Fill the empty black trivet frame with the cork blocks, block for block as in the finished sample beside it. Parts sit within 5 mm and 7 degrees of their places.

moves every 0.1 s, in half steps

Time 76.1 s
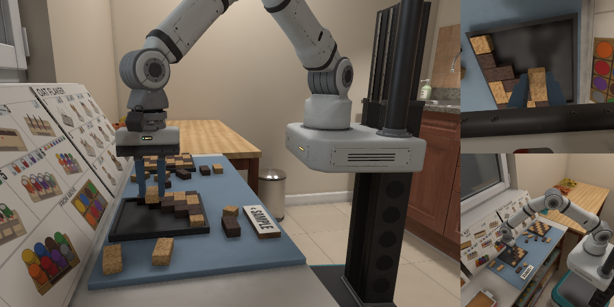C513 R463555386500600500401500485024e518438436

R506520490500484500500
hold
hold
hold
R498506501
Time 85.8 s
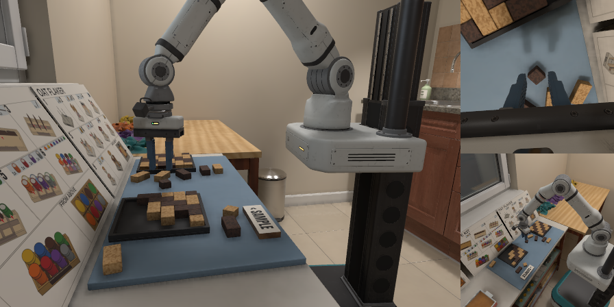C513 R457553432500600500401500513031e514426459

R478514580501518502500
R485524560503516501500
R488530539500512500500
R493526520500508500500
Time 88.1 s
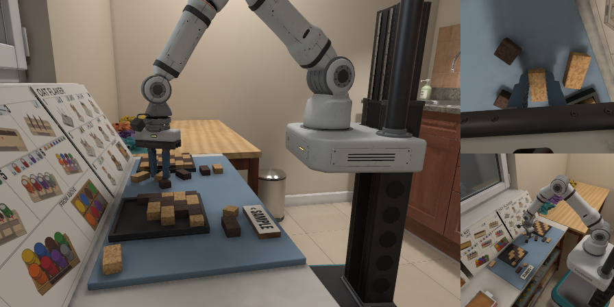C513 R453564446500600500403500524024e506431465

R500460500
R498446489500496500500
R499454470500490500500
R495468440500482500500
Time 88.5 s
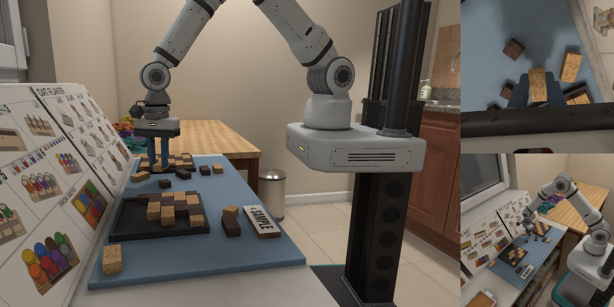C513 R453555443499600500402499521024e511426465

R493480414500478500500
R492486396500476500500
R491494387500476500500
R490500385500476500500
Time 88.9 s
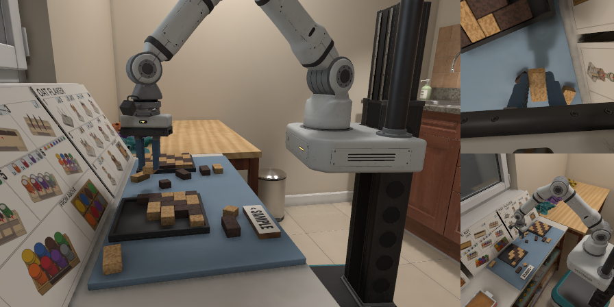C513 R451552424499600500400499505024e512430455

R490502385499476498500
R490506392497476499500
R492510407498476501500
R494516431498480501500
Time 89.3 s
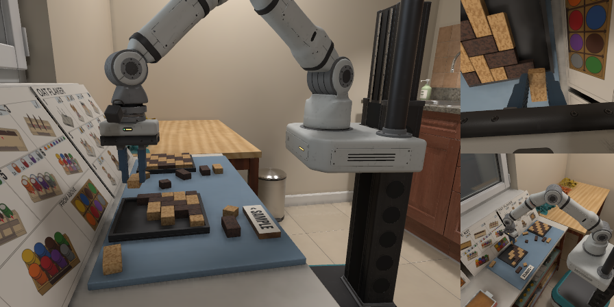C513 R449553402500600500401500488024e511439444

R497520455500484500500
R498520478500490500500
R499510491
hold
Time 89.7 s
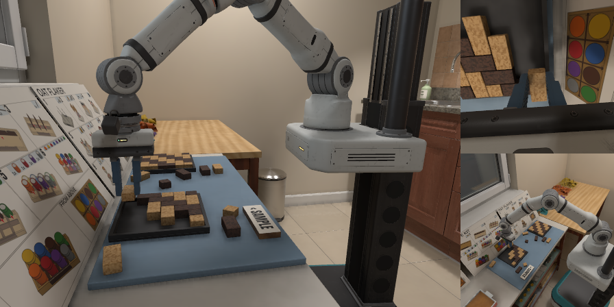C513 R448557396500600500402500480024e510443440

hold
hold
hold
R500506500
R498512501
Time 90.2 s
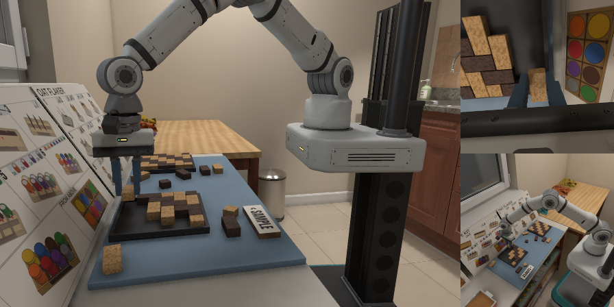C513 R448557396500600500402500480024e510444440

R498520501
R499524503
R501522502
R500516500
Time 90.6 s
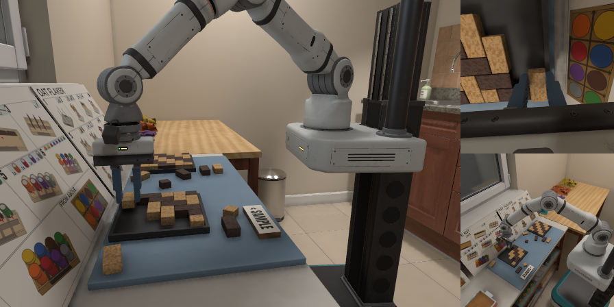C513 R448561396500600500402500480024e508446439

hold
hold
hold
R498498501498500501510
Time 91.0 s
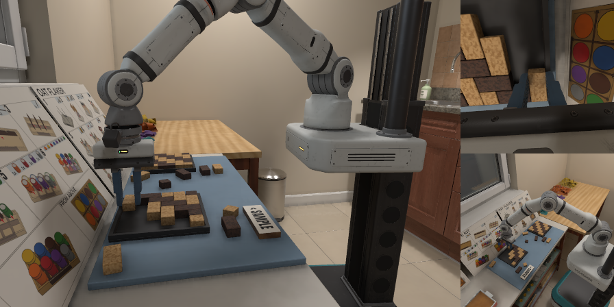C513 R448562396500600500402500480024e508447439

R498498501498500501507
hold
hold
R500496500
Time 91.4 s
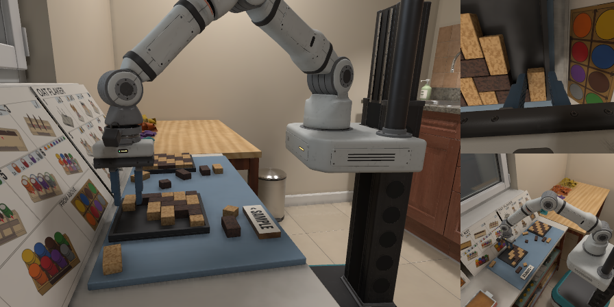C513 R448562396500600499402500480031e508446440

R502478499
R502462503500498500500
R507460519500492500500
R511472542502486499500
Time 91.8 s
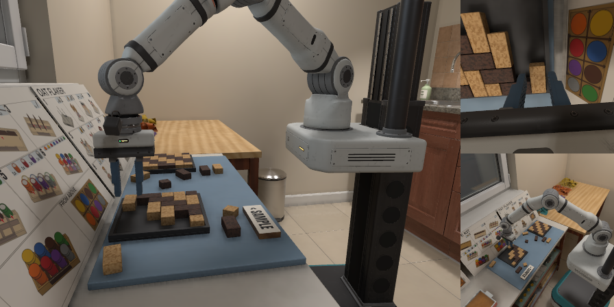C513 R448556397500600499402499478031e510442441

R519480572500480500500
R527486593500478500500
R532494609500476500500
R532500609502476499500
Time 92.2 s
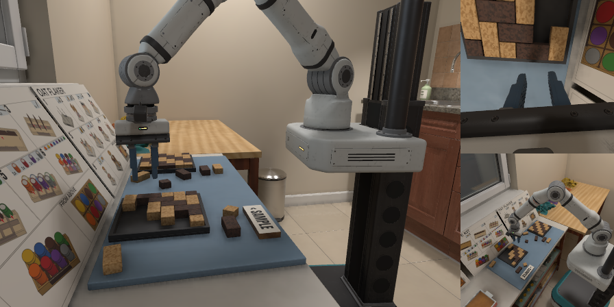C513 R453554415500600499407499464031e512432450

R529508597502476499500
R524514579500478500500
R515524554500482500500
R509530534502488499500
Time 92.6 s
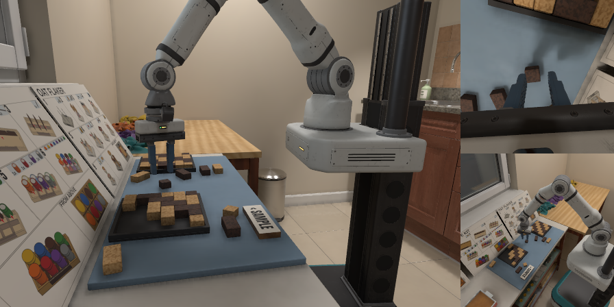C513 R458556431500600499414499450031e513427458

R505522516
hold
hold
hold
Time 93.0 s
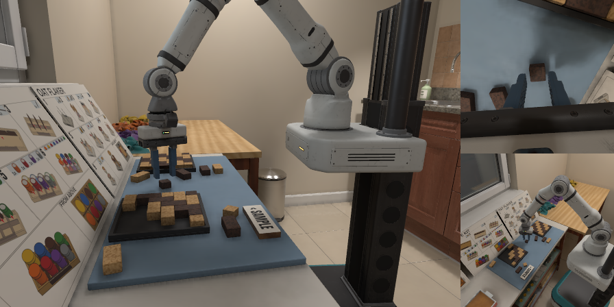C513 R459559433500600500415500448031e512428459

R499510498
R501520497
R501522497
R499516498
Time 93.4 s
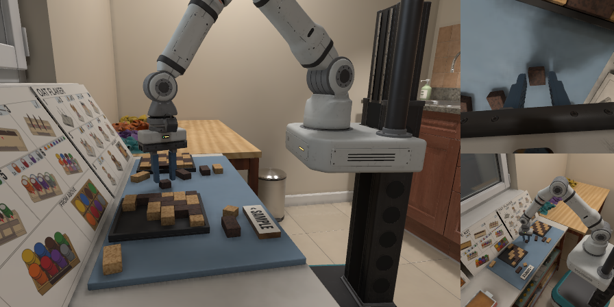C513 R459562433500600500415500448031e510430458

R500508500
hold
hold
hold
R500500500500500500469
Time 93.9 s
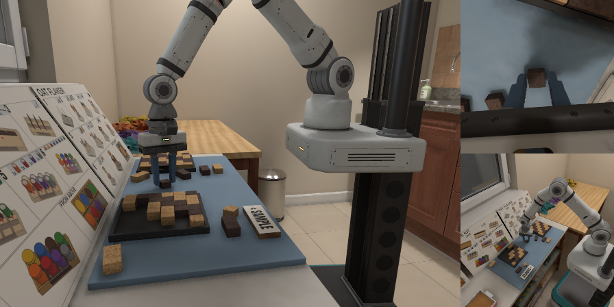C513 R459563433500600500415500448031e510431457

hold
hold
hold
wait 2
R500484500
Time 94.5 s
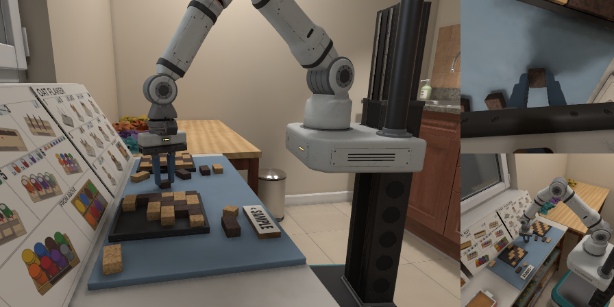C513 R459564433500600500415500448024e510431457

R500460500
R499446491500502500500
R496454474500508500500
R490468448500514500500
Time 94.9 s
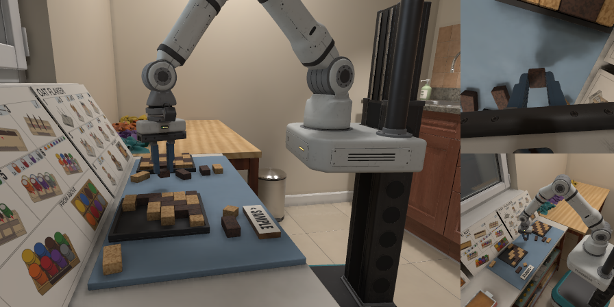C513 R458555431500600500414500450024e514426458

R485480423500518500500
R481488409500518500500
R480496403500518500500
R478498399498518501500
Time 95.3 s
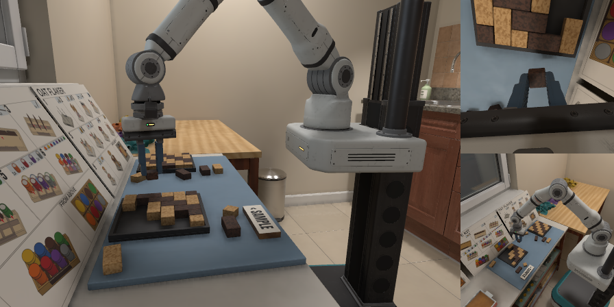C513 R455552414500600501408500461024e514431450

R479500398498520501500
R482506406498520501500
R485512420498518501500
R488516440498516501500
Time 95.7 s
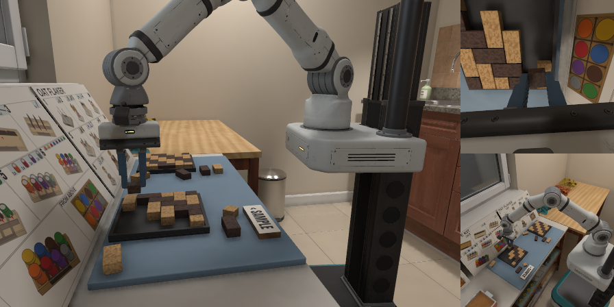C513 R451553395500600500404500474024e512440440

R491520461500512500500
R495520480500508500500
hold
hold
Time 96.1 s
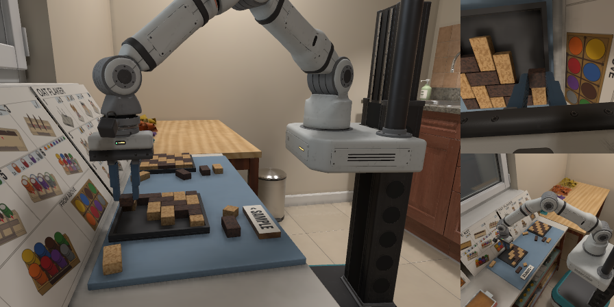C513 R450557389500600500402500480024e511446437

hold
R500500500
hold
R500506500
R500512500
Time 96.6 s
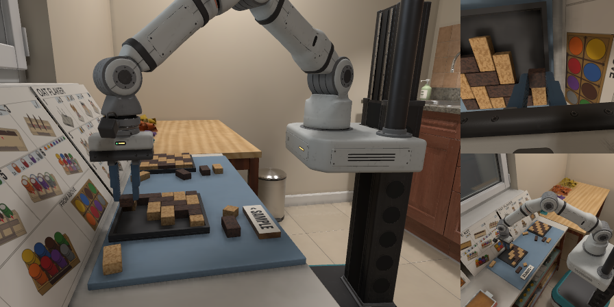C513 R450557389500600500402500480024e510446437

R500522500
R500524500
R499522503
R499514503
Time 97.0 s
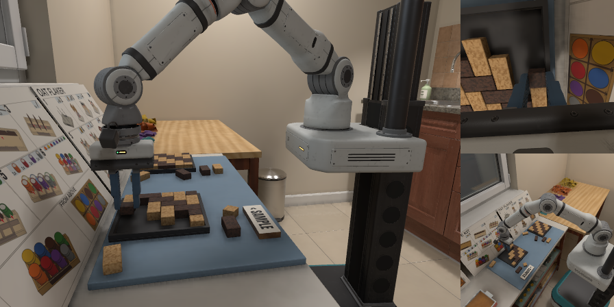C513 R450561389500600500402500480024e509448436

R498510501
hold
hold
R499500498498500501510
R499500498498500501507
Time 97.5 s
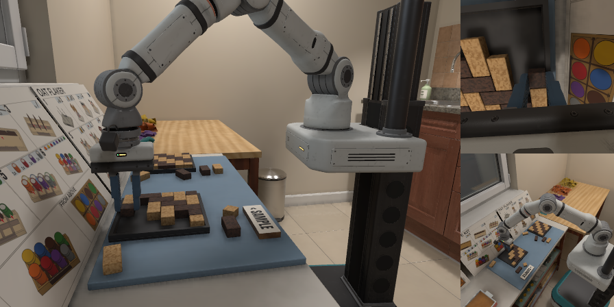C513 R450562390500600500402500480024e509449436

hold
hold
R501494502
R500478500
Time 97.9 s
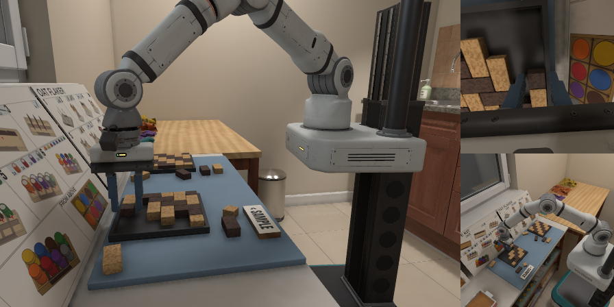C513 R449562389500600499402500480034e509449436

R502460503
R510458517
R519466535
R531478561
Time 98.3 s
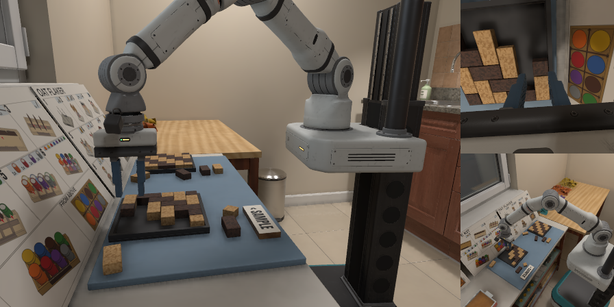C513 R451555393499600499402499480031e512442439

R542486579
R550492592502498499500
R549496594
R549500594
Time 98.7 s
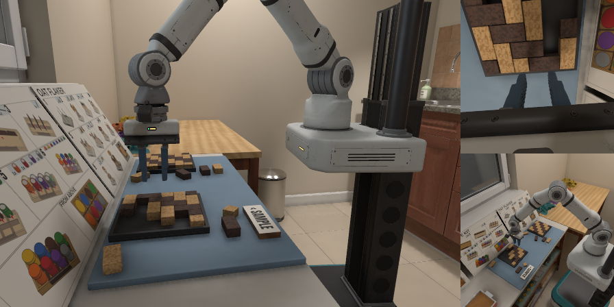C513 R460553410500600500402499479031e516430448

R549500594
R551498593
R551498593
R550500596
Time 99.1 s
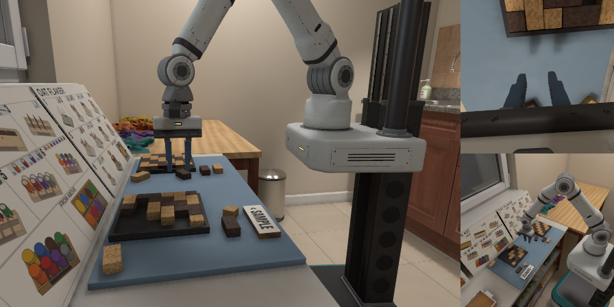C513 R471553429500600500402499479031e520421458

R550500596
R549500594
R551500593
R551500593
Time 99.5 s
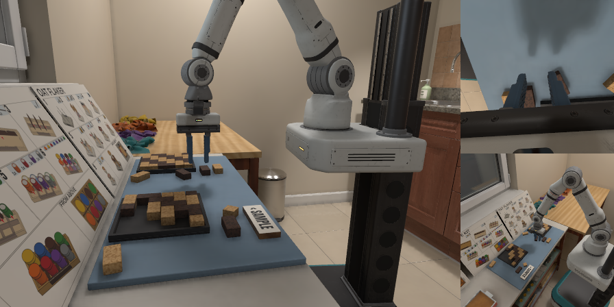C513 R481553448500600500402500479031e524414467

R550502592502498499500
R543510581
R535518567
R523528547
